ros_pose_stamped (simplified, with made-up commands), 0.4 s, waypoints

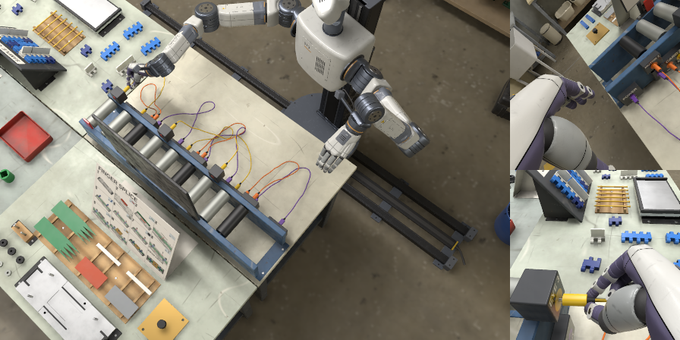R 757 -436 172, 60 -4 -80, -6 -100 0, 0, tips 12 40 123, 16 56 125, 7 43 72, -10 40 64, -21 39 58. L 449 398 418, 0 0 -100, -100 0 0, 96, tips 15 12 123, 21 -106 124, 4 -106 125, -13 -107 122, -28 -104 102. Base. Camera 1033 759 1880, -22 -31 -93, -76 65 -3
right_pose: {position: {x: 0.7571, y: -0.4356, z: 0.1716}, orientation: {x: 0.948, y: -0.029, z: 0.318, w: 0.010}}
right_gripper: {position: 0.0000}
right_thumb: {thumb_x: 0.0118, thumb_y: 0.0395, thumb_z: 0.1235}
right_index: {index_x: 0.0160, index_y: 0.0563, index_z: 0.1254}
right_middle: {middle_x: 0.0066, middle_y: 0.0434, middle_z: 0.0721}
right_ring: {ring_x: -0.0096, ring_y: 0.0400, ring_z: 0.0640}
right_little: {little_x: -0.0211, little_y: 0.0390, little_z: 0.0578}
left_pose: {position: {x: 0.4491, y: 0.3984, z: 0.4178}, orientation: {x: -0.708, y: 0.707, z: 0.000, w: 0.000}}
left_gripper: {position: 0.0960}
left_thumb: {thumb_x: 0.0151, thumb_y: 0.0120, thumb_z: 0.1231}
left_index: {index_x: 0.0211, index_y: -0.1057, index_z: 0.1242}
left_middle: {middle_x: 0.0040, middle_y: -0.1062, middle_z: 0.1253}
left_ring: {ring_x: -0.0125, ring_y: -0.1069, ring_z: 0.1215}
left_little: {little_x: -0.0281, little_y: -0.1044, little_z: 0.1022}
base: {forward: 0.0000, left: 0.0000, turn_left: 0.000}

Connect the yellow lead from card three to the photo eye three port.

right_pose: {position: {x: 0.7712, y: -0.4218, z: 0.1719}, orientation: {x: 0.944, y: -0.074, z: 0.321, w: 0.023}}
right_thumb: {thumb_x: 0.0166, thumb_y: 0.0507, thumb_z: 0.1206}
right_index: {index_x: 0.0182, index_y: 0.0441, index_z: 0.1211}
right_middle: {middle_x: 0.0066, middle_y: 0.0434, middle_z: 0.0682}
right_ring: {ring_x: -0.0096, ring_y: 0.0400, ring_z: 0.0594}
right_little: {little_x: -0.0209, little_y: 0.0397, little_z: 0.0543}
left_pose: {position: {x: 0.4505, y: 0.3990, z: 0.4170}, orientation: {x: -0.708, y: 0.707, z: 0.000, w: 0.000}}
